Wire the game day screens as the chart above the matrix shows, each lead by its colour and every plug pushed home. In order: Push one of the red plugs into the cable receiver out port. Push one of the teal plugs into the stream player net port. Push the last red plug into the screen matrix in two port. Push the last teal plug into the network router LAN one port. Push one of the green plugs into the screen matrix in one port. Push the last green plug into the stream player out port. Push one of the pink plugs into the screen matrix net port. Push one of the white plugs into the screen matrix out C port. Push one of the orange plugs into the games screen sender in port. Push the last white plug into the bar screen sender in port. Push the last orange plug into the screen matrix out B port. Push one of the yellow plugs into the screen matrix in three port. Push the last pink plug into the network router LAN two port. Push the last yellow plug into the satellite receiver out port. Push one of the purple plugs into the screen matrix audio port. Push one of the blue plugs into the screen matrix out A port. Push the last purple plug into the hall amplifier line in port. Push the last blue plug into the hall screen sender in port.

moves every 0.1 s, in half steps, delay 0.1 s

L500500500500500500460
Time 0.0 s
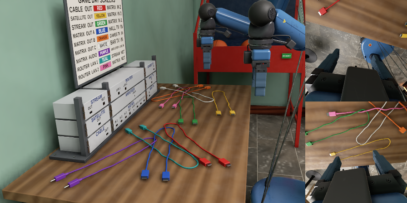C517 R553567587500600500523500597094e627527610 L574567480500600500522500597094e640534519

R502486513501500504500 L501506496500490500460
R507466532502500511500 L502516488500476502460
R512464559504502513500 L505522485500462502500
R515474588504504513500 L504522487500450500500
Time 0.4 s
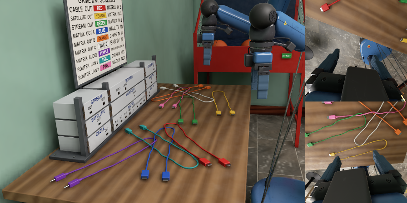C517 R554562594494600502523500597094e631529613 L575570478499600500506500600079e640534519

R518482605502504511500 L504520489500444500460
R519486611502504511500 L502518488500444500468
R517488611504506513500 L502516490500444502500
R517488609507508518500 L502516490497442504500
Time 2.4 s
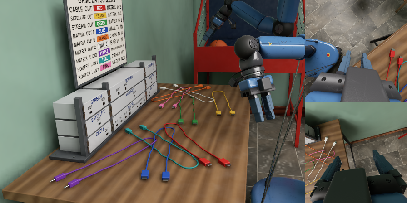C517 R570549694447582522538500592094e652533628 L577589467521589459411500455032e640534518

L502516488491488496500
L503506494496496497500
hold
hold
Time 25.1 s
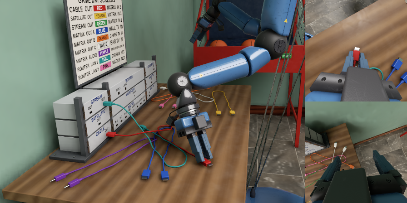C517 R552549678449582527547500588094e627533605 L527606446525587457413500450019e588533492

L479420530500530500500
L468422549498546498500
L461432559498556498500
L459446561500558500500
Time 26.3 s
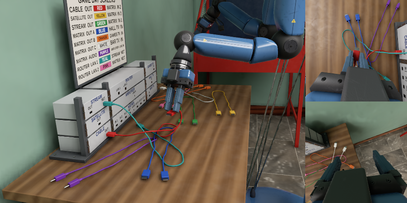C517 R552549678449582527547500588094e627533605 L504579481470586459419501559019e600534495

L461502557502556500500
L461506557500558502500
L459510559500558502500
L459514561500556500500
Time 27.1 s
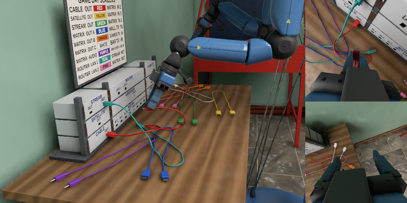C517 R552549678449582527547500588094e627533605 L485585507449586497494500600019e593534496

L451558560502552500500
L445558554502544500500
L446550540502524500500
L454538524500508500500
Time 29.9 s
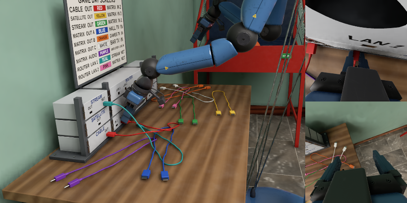C517 R552549678449582527547500588094e627533605 L463602524453587516531499595019e565527501

L494500501
L502498498
L504498498
hold
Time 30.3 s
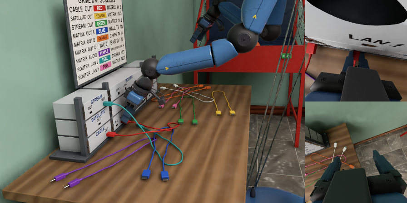C517 R551549678449582527547500588094e627533605 L463602524452586516531499595019e568528501

hold
hold
hold
L504498500500500500513
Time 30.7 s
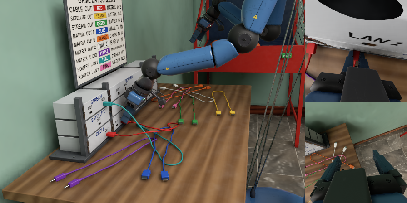C517 R552549678449582527547500588094e627533605 L463602524451586516531500595019e567528501

hold
hold
hold
hold
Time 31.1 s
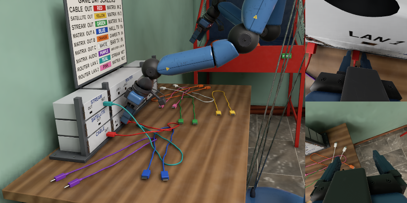C517 R552549678449582527547500588094e627533605 L464602524451586516531500595032e568528501

hold
L504496498
L514488495
L529478490
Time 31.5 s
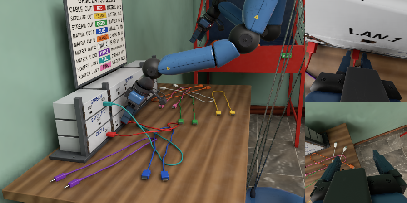C517 R552549678449582527547500588094e627533605 L464601524451586516531500595032e569528501

L541468485
L550466482500510500495
L552466482498526496500
L546472484497540494500
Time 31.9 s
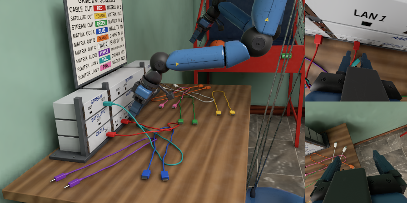C517 R552549678449582527547500588094e627533605 L474594520453586519536500593032e581532497

L529480486495552492500
L515496489493558491500
L504516494493556491500
L502532500495546494500
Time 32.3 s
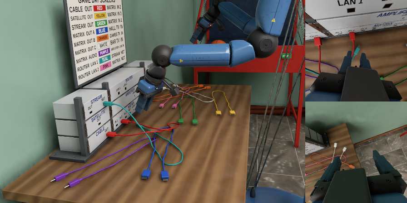C517 R552549678449582527547500588094e627533605 L480592518468590531569500572027e577531496

L498538504496534496500
L500530504496522498500
L500512502
hold
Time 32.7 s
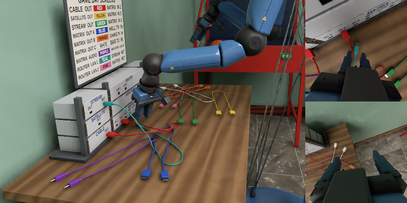C517 R552549678449582527547500588094e627533605 L480599518478591534584500555027e572530496

hold
hold
L501504512
L504508524
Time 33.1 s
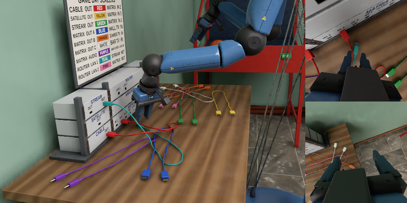C517 R552549678449582527547500588094e627533605 L480599519477591534584500555027e572530496

L506508527
L506510525
L505520516
L502528504
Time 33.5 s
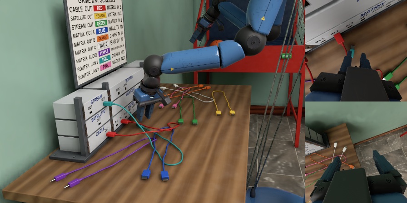C517 R552549678449582527547500588094e627533605 L481601524477591534584500555027e572530498

L496520496
L491506493
L489498493
L489498491
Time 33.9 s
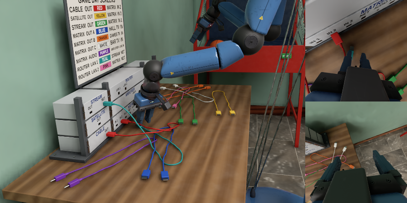C517 R552549678449582527547500588094e627533605 L480605524477591534584500555027e569529497

L489498491
L489500493
L492506495
L498512496
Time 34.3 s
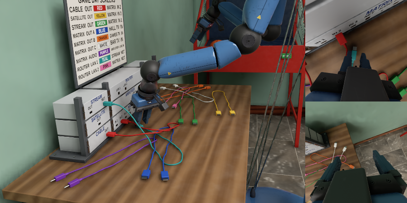C517 R552549678449582527547500588094e627533605 L478605522478591534584500555027e567528497

L498514500
L498514502500500500473
L498508502
hold
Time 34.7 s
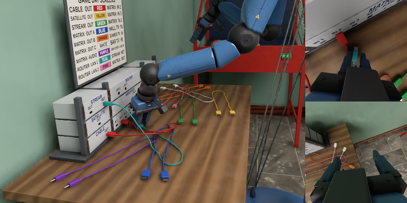C517 R552549678449582527547500588094e627533605 L478608522478591534584500555027e566527497

hold
hold
hold
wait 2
L500468500
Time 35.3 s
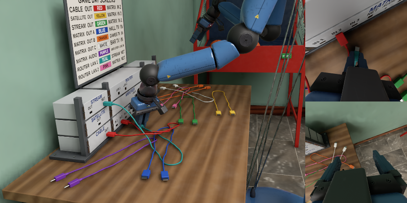C517 R552549678449582527547500588094e627533605 L477608522477591534584500555014e566527497

L500434500500496500500
L500416500500476500500
L502414500502456500500
L502418496502446502500
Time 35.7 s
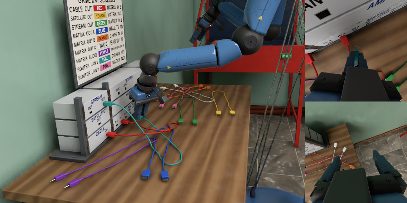C517 R552549678449582527547500588094e627533605 L477596522475591532579500561014e571529497

L501428492502444502500
L497434492504446502500
L487440493502450502500
L466464503500464500500
